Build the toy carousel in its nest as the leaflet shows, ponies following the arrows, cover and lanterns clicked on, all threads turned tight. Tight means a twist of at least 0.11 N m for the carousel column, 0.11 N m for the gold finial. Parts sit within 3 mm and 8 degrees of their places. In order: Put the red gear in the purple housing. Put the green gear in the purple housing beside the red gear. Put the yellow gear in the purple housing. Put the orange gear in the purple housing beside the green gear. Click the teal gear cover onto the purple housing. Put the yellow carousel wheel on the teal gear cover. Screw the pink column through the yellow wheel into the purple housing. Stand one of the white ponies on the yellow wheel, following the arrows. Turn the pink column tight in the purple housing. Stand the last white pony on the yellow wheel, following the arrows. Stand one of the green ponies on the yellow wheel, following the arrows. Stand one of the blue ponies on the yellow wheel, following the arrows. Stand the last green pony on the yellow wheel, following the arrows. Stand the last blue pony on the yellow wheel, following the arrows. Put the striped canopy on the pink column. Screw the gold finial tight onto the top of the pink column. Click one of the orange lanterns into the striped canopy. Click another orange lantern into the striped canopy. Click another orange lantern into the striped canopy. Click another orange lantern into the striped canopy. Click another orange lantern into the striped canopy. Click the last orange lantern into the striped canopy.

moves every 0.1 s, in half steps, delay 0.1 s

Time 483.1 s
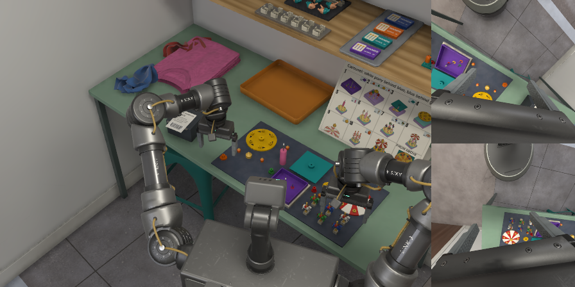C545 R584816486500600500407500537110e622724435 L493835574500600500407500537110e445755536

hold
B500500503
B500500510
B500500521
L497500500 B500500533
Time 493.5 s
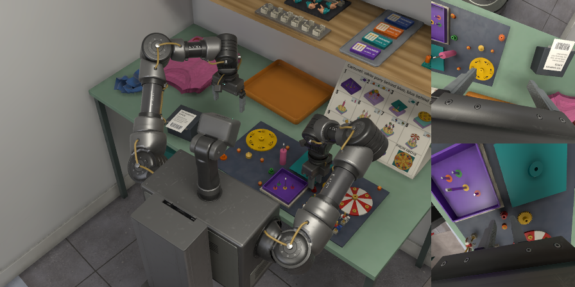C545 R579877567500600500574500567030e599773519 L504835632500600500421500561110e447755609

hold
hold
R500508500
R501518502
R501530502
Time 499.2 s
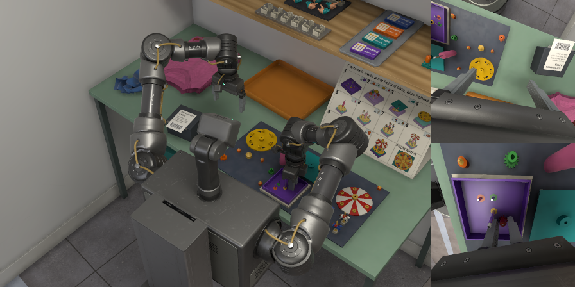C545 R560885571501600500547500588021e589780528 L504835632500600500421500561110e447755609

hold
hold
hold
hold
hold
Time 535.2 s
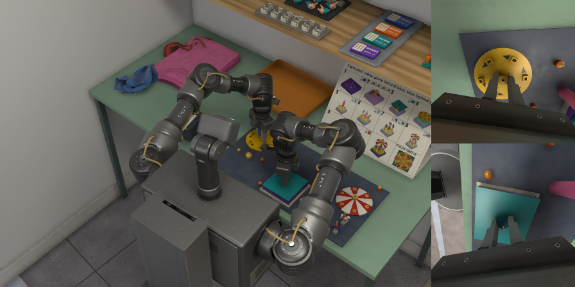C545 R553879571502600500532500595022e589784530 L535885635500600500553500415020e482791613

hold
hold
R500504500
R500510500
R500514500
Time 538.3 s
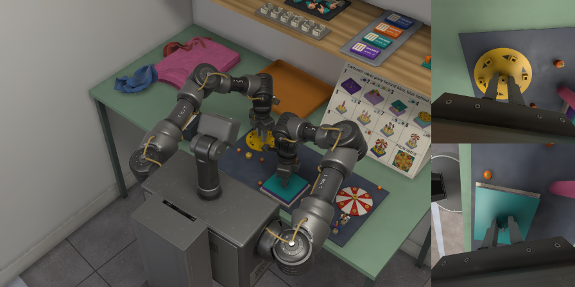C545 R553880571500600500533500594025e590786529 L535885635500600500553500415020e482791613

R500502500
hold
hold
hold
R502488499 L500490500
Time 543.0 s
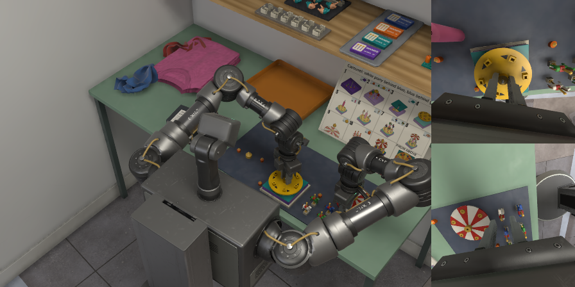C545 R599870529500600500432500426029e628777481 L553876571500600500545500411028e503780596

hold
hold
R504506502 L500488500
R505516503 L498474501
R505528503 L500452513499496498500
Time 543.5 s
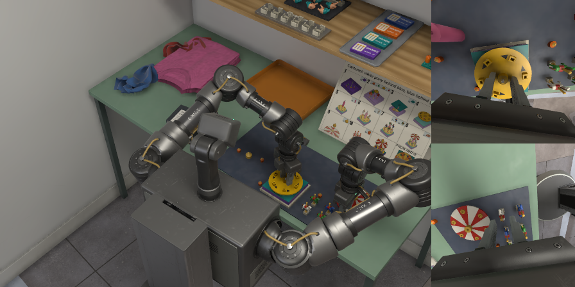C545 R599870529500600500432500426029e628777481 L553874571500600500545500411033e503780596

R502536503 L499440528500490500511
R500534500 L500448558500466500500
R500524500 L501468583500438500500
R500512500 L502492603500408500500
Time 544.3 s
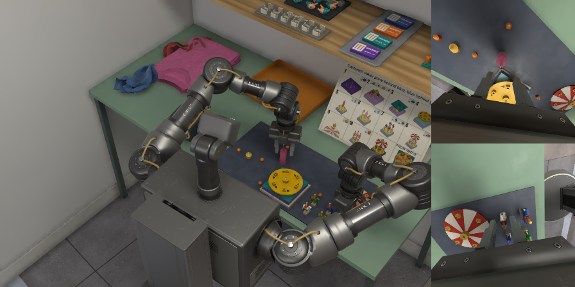C545 R600878530500600500432500426029e629783483 L553865597500600500597500476044e495776601

L500504533500444500500
L501502517502472499500e500500500
hold
hold
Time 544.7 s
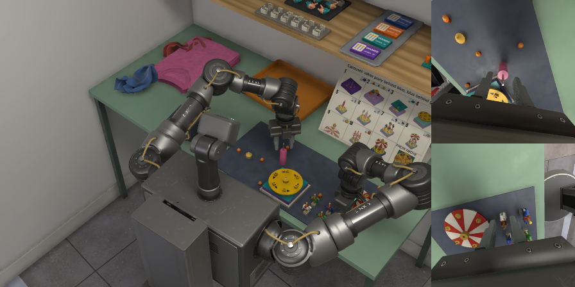C545 R600878530500600500432500426029e629783483 L554866603500600500599500511044e494779603

R499500498500500500479 L499498498500500500500
hold
hold
L500500500
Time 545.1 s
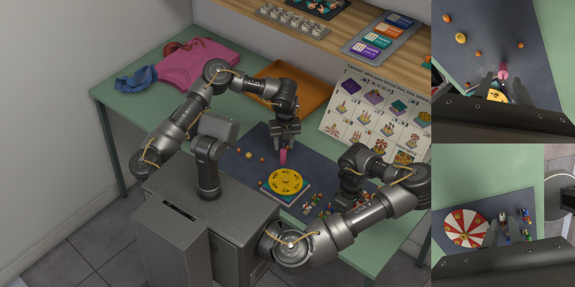C545 R600878530500600500432500426015e629783483 L553866603500600500599500512044e494778602

hold
hold
R500500500500500500496
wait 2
R500500500500500500504 L500512500
L500524500
L500544500
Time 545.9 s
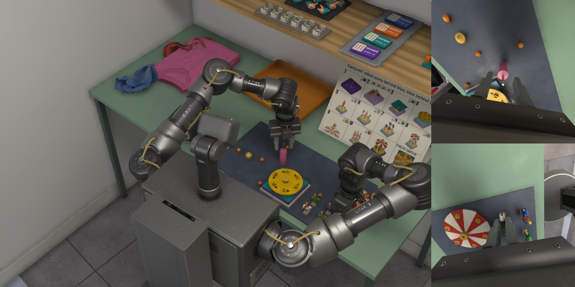C545 R600878530500600500432500426011e629783483 L554867603500600500599500512044e494778602

L500552500
L499548498
L500532500
L500516500
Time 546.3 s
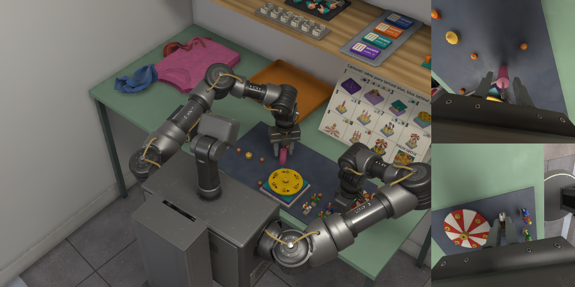C545 R600878530500600500432500426011e629783483 L554874603500600500599500512044e496784604

hold
L500500500
L500498500500500500460
L500498500500500500460
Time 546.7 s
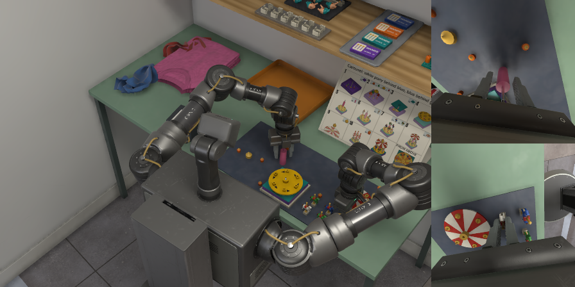C545 R600878530500600500432500426011e629783483 L554878603500600500599500511044e496786604

L500500500500500500460
L500500500500500500466
hold
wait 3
L499490498
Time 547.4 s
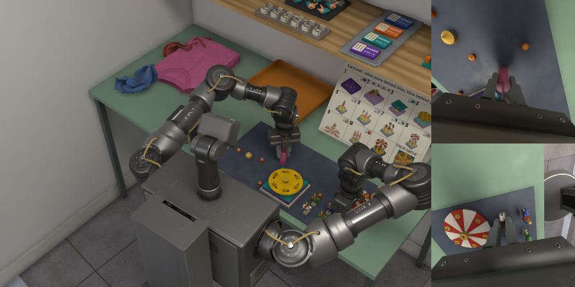C545 R600878530500600500432500426011e629783483 L554877603500600500599500511024e496786604

L500478497
L500458490500496500500
L500444477500488500500
L498434456500466500500e496448485
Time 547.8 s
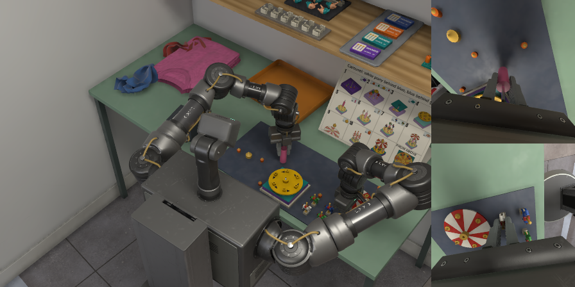C545 R600878530500600500432500426011e629783483 L554872602500600500599500513024e495783604

L499436437500442500500e501444479
L498440423500416503500e503440472
L497446416498400501500e508450471
L497448416498390501500e508454471
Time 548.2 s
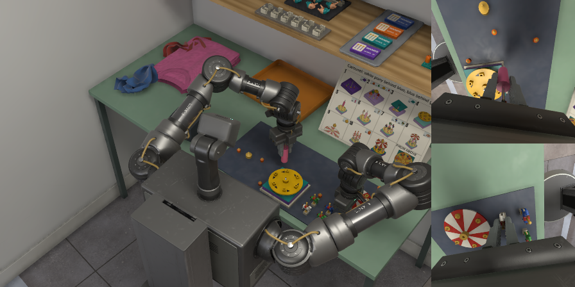C545 R600878530500600500432500426011e629783483 L553860590500600500585500553024e495773600

L498452420500388500500e507456469
L498470430498388501500e511474476
L498494443498390501500e512484480
L499520460497396500500e514506492
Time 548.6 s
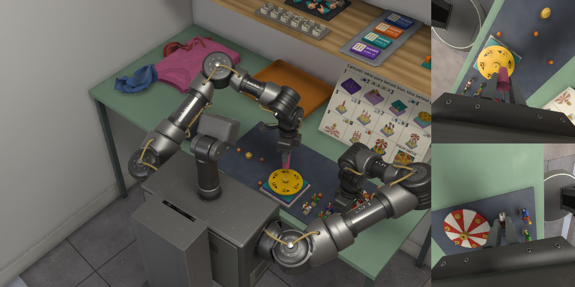C545 R600878530500600500432500426011e629783483 L553853575500600500527500596024e497765594

L499536476500406500500
L500536490500428500500
L500526497500452500500
L498514501500476500500
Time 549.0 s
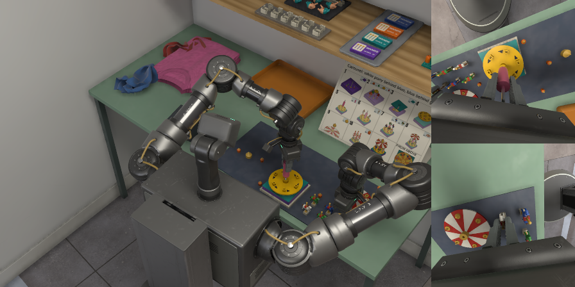C545 R600878530500600500432500426011e629783483 L553859571500600500471500596024e499769594

hold
hold
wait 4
L502506499
L502514499
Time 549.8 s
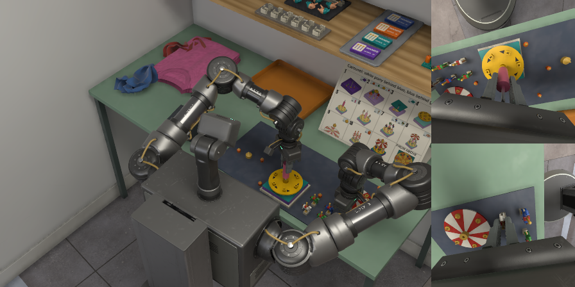C545 R600878530500600500432500426011e629783483 L553860571499600500465500593024e500771595

L500520500
L500516500
L500510500
hold
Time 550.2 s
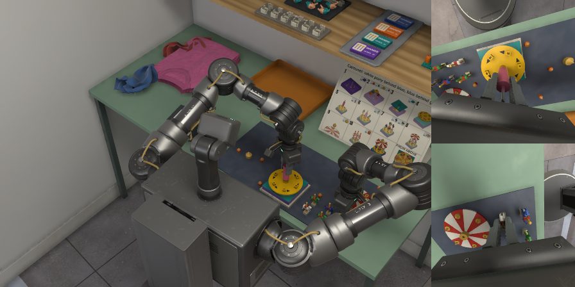C545 R600878530500600500432500426011e629783483 L553863571499600500465500593024e500773595

hold
hold
L500502500499544498500
L500502500499590498500e498482491
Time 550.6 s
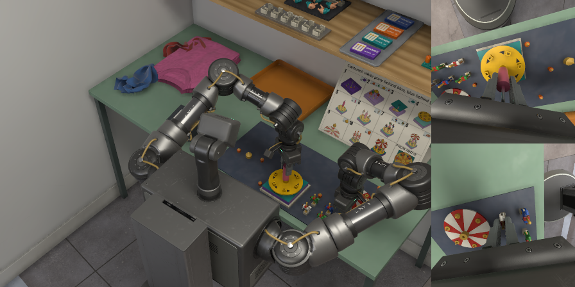C545 R599878530500600500432500426011e629783483 L553863571500600500466500594024e501773595

L500502500500620500500
L502502499500620500500
L502502499500622500500e503476485
L502502499500622500500
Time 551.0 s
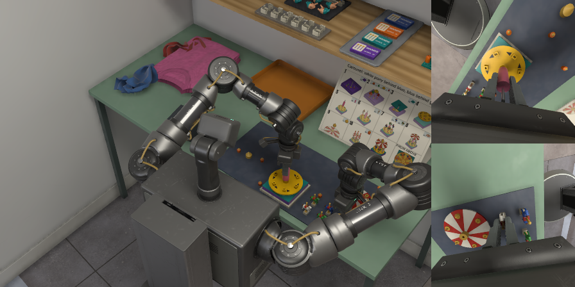C545 R599878530500600500432500426011e629783483 L553863571500600500540500592024e500769593

L502502499500622500500
L500502500500622500500e501476482
L500502500500622500500
L500502500500622500500
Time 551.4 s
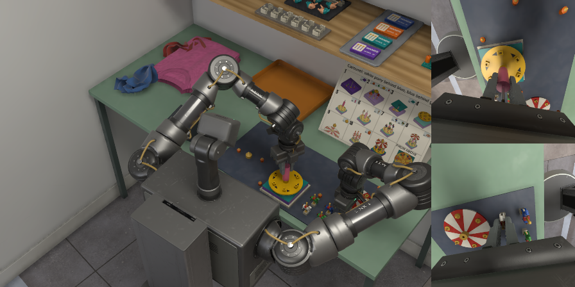C545 R599878530500600500432500426011e629783483 L553863571500600500594500534024e500764590

L500502500500622500500
L500502500500622500500e506476475
L500502500500622500500
L500502500500622500500
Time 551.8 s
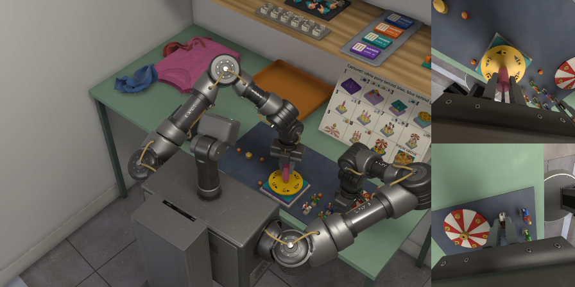C545 R599878530500600500432500426011e629783483 L553863571500600500589500455024e501760587

L500502500500620500500
L500502500500620500500e504494492
L500502500502620499500e503502500
L500502500500622500500
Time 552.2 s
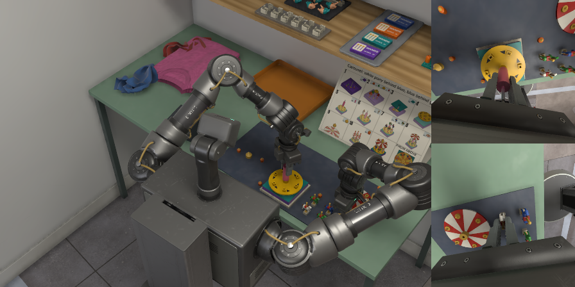C545 R600878530500600500432500426011e629783483 L553863571500600500529500404024e502757583

L500502500500622500500e501502502
L500502500500620500500e500502500
L500502500500622500500
L500502500500622500500e500500500
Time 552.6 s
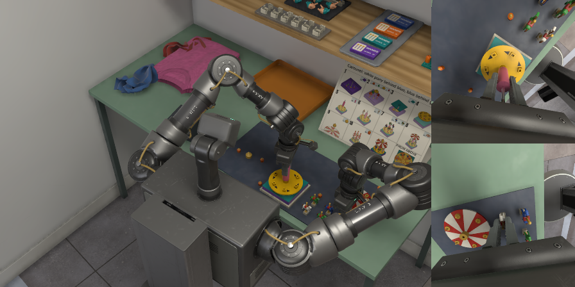C545 R600878530500600500432500426011e629783483 L553863571500600500450500413024e502757583

L500500500500622500500
L500500500500622500500e498504507
L500500500499620498500
L500500500500622500500e499504506
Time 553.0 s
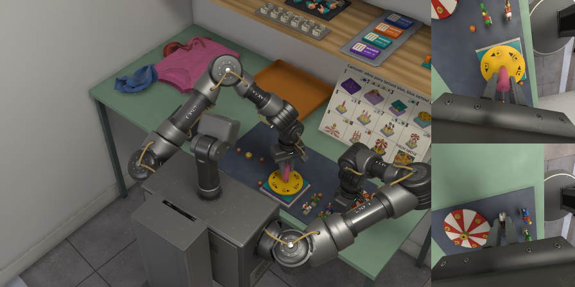C545 R600878530500600500432500426011e629783483 L553863571500600500403500477024e502756582

L500500500500622500500
L500500500500612500500
L500500500499574498500
L500500500500534500500
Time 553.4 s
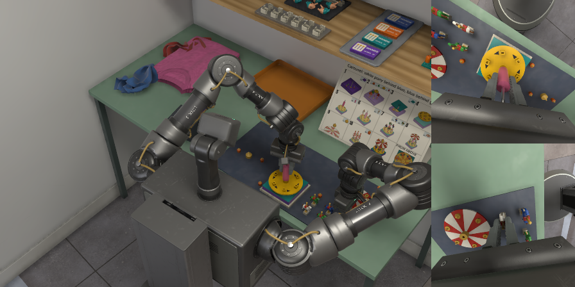C545 R599878530500600500432500426011e629783483 L553863571500600500414500551024e502756582

hold
hold
hold
L500500500500500500510
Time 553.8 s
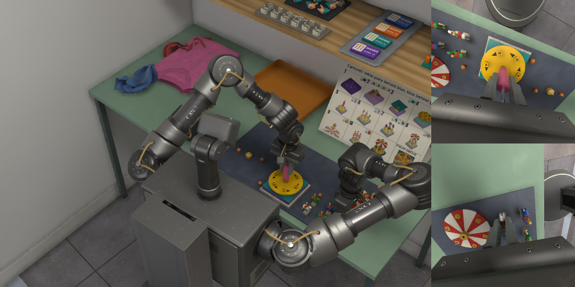C545 R600878530500600500432500426011e629783483 L553863571500600500418500558024e502755581

L500500500500500500508
hold
hold
L500500500500474500500
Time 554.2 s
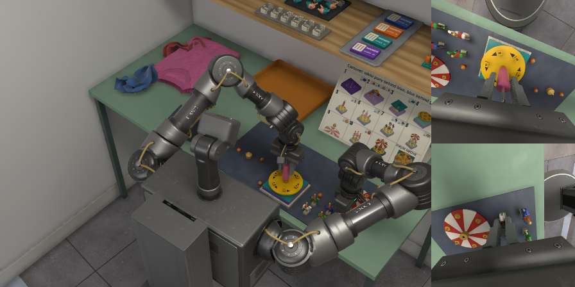C545 R600878530500600500432500426011e629783483 L553863571500600500419500558032e502755581

L500500500500430500500
L500500500500394500500
L500500500500380500500
L500500500500376500500
